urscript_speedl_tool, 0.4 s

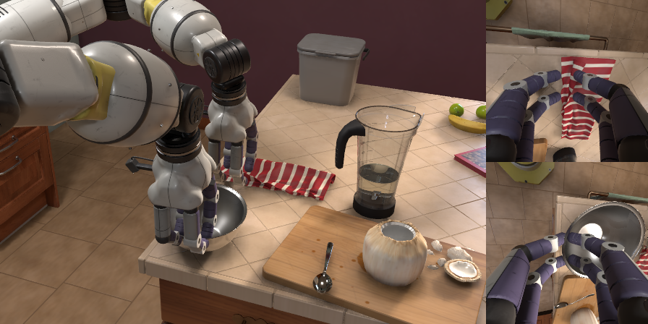R -93 737 1014, 5 98 21, 24 -21 95, 0, tips 30 -10 231, 29 13 232, -29 15 232, -29 -8 231. L -3 775 1369, 7 97 22, 29 -23 93, 27, tips 30 27 235, 29 -26 235, -29 -27 234, -29 27 234. Camera 816, 1 48 88, 100 -2 0

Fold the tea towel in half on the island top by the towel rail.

speedl(in_tool([0.000, 0.000, 0.000, 0.00, 0.00, 0.00]), a=5) # right
rq_move(255) # right
set_thumb([0.000, 0.000, 0.000]) # right
set_index([0.000, 0.000, 0.000]) # right
set_middle([0.000, 0.000, 0.000]) # right
set_ring([0.000, 0.000, 0.000]) # right
speedl(in_tool([0.010, 0.048, -0.044, 0.31, 0.00, 0.04]), a=5) # left
rq_move(219) # left
set_thumb([0.000, 0.000, 0.000]) # left
set_index([0.000, 0.000, 0.000]) # left
set_middle([0.000, 0.000, 0.000]) # left
set_ring([0.000, 0.000, 0.000]) # left
